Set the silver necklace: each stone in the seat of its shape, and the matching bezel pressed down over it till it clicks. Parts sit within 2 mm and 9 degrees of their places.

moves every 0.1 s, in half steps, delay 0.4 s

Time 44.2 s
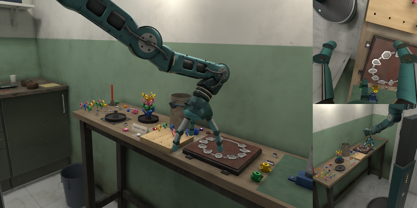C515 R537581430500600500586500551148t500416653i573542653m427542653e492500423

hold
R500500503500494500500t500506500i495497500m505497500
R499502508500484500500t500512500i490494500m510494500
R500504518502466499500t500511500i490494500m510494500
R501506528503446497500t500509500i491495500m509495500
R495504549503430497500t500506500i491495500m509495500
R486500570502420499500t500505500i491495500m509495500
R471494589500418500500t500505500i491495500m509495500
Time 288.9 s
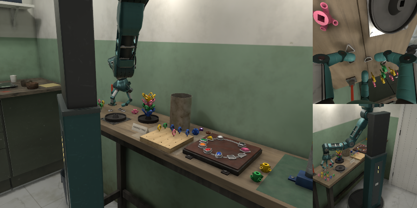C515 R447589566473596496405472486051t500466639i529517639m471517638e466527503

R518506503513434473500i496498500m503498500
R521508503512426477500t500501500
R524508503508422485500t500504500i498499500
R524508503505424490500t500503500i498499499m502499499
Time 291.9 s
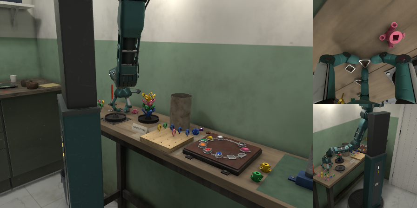C515 R456599568500600500466500406030t500477636i520512637m479512636e470535489

hold
Ri497498498
Rt500501500
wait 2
R500490500
R500474500500502500500
R505450496500512500500t500502499i497498499
R512426490500526500500
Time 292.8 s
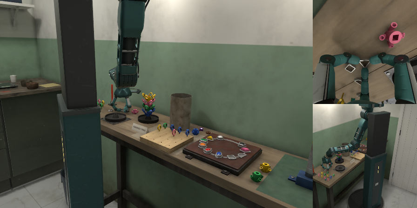C515 R456599568500600500466500406026t500478636i519511636m482510636e470535489

R524406476500536497500m503498499
R537396463499542496500t500503499
R552396453498542494500i496498498
R564404445500542494500m504498498
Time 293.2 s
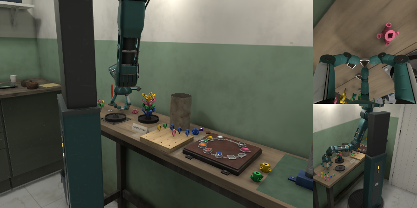C515 R457593567500600500462500407026t500478636i518511636m482510636e470535488

R574420436503542495500t500503498
R585434430503542495500
R592450426503540495500
R597468422505540496500
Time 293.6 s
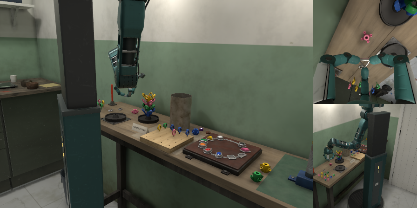C515 R464572560502600500437502422026t500478636i518510636m482510636e471536487

R600484419506540498500
R601494418504538499500
R601498418503538500500
R600500417503540500500
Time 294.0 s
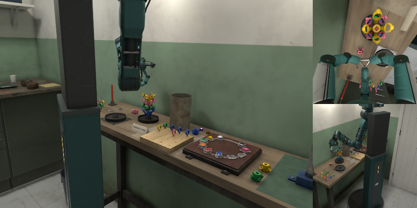C515 R482557545506600503417506445026t500478636i518510636m482510636e475538481

R598498415503542500500
R597494414501544502500
R595494411500546500500
R593496409498548501500
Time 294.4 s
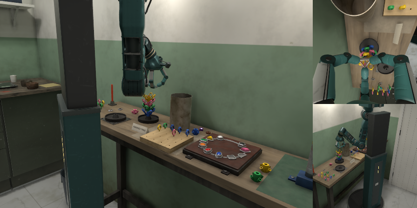C515 R503554528506600506404508472026t500478636i518510636m482510636e481540469

R588504406500552503500
R582514403501556504500
R577532402500558506500
R570550403500560506500
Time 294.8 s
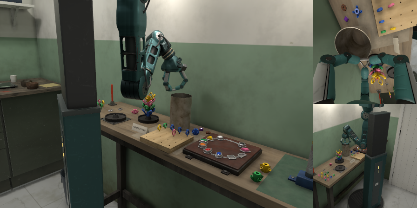C515 R524553509506600506400506504026t500478636i518510636m482510636e482541462

R561570411497562505500
R553584417494560505500
R546592428494556502500
R540594436494550502500
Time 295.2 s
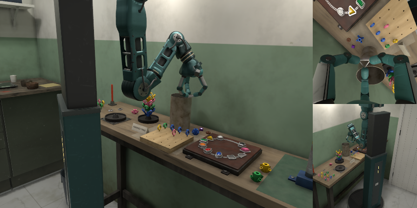C515 R541557488503600505410501543026t500478636i518510636m482510636e484541461

R529578451496540501500
R520554465496528498500
R513534478496518498500
R506518489
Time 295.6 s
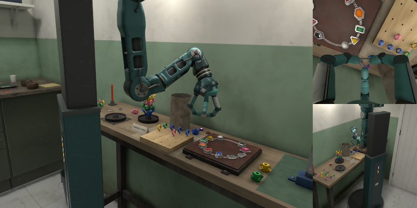C515 R553574471500600503437498578026t500478636i518510636m482510636e485541460

R502506496500504500500t500502499i497499499m502498499
Rm502498499
Rm502498499
Rm502498498
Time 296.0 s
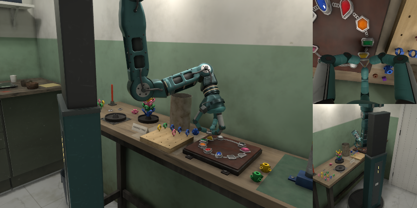C515 R557587462500600500457500590026t500478636i518510636m482510636e488541460

hold
hold
R502508499500502500500
R500516497500504500500
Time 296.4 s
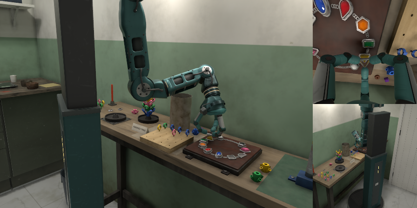C515 R558587462500600500458500591026t500478636i518510637m482510637e488541460

R500518497
R500514500
R500512500
R500510500i498499499m501498499
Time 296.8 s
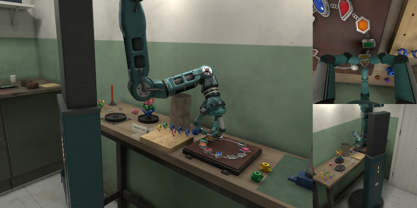C515 R558588462500600500459500591026t500478636i518510637m482510636e488541460

Rt500499500i499500500m501499500
Ri501500500m500500501
Rt500498500m499501500
Rt500497500i502501500m498501500
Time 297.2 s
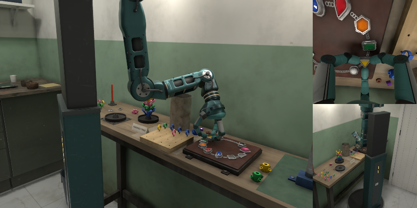C515 R558591462500600500460500592026t500479636i518511637m482511636e488541460

Ri503502501m497502500
hold
hold
Ri501501500
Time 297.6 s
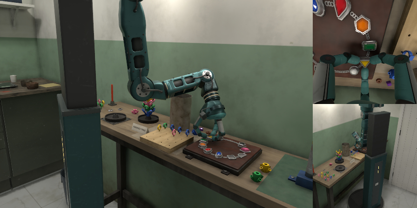C515 R558592462500600500460500592028t500477636i519511636m481511636e488541460

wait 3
R500490500
R500482500t500503500i497498499m502499500
R500486500t500505500i495497499m504498500
R498494501
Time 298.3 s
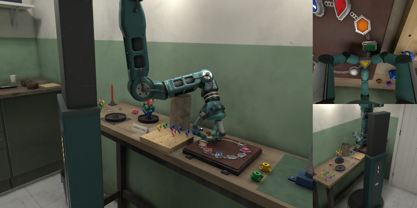C515 R558592462500600500460500592034t500475636i522513637m479512636e488541460

Rt500504500i496498500m504498500
Rm503498500
Rt500499500i499499499m502499499
Rt500500501i499499500m501499500
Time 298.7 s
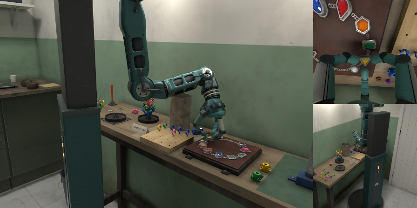C515 R558589462500600500460500592029t500478636i520511636m480512636e488541460

Rt500500499i498499499m502499499
Rt500501500
Ri499500500m501500500
Rt500501500m501500500
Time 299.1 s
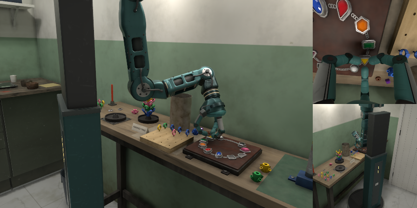C515 R558589462500600500460500592021t500480636i516509636m484509636e488541460

hold
Rt500501501i501500501m499500501
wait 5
R500502500
R500506500
R500512500
R500518500
R500522500
R498526501
